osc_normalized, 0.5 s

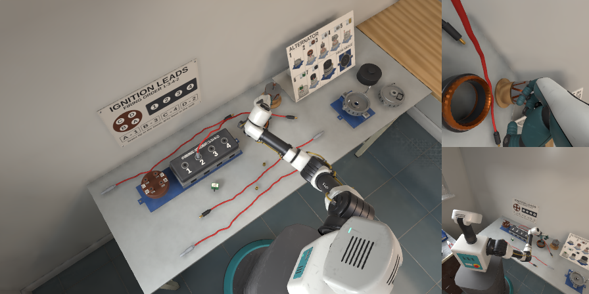R 415 -608 121, -38 -38 -84, 72 -70 -1, 18, tips 17 24 107, 17 70 108, 7 44 74, -10 40 66, -22 39 59. Base. Camera 227 175 1374, 21 -37 -90, -88 -48 -1

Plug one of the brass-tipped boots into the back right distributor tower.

[-0.507, -0.456, -0.088, 0.061, -0.114, -0.538, 0.61, 0.000, 0.000, 0.000, 0.000, 0.000, 0.000, 0.000, 0.000, 0.000, 0.000, 0.000, 0.000, 0.000, 0.000, 0.000, 0.000, 0.000, 0.000]
